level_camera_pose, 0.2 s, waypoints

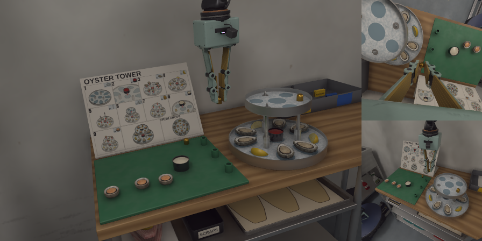R 99 305 937, 0 100 0, -91 0 -41, 18. Base. Camera 505, -3 38 92, 100 9 0
R525576484500600500409500459018 B500500500

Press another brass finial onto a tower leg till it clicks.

R551566492500600500407500464000
